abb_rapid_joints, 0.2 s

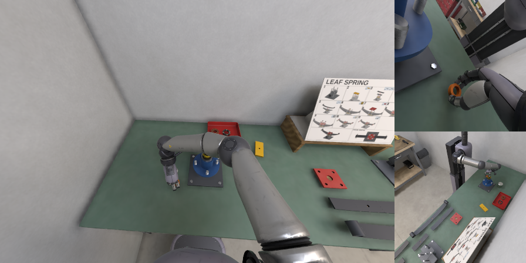R joints 89 -10 61 66 132 86 49, 352 123 25, 0 0 -100, -96 -27 0, 25, tips 13 21 104, 20 59 105, 5 59 105, -8 35 47. Torso joints 836. Base. Head 4 49. Camera 129 6 646, 66 5 -75, 7 -100 0
MoveAbsJ [88.6,-10.4,61.0,65.7,132.1,85.8,49.3], vmax, fine, tool0;
g_MoveTo 25.0;
Set_thumb [12.5,21.1,103.9];
Set_index [20.2,58.7,104.7];
Set_middle [5.1,58.6,105.3];
Set_ring [-8.2,34.8,47.4];
Set_torso [835.9];
Set_base [0.0,0.0,0.0];
Set_head [4.3,48.6];

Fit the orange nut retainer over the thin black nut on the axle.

MoveAbsJ [96.5,-5.6,66.1,73.2,137.0,87.4,56.9], vmax, fine, tool0;
g_MoveTo 10.1;
Set_thumb [12.7,29.1,102.1];
Set_index [19.0,55.5,104.3];
Set_middle [5.1,53.6,103.9];
Set_ring [-8.1,34.9,47.2];
Set_base [0.0,-0.2,0.0];
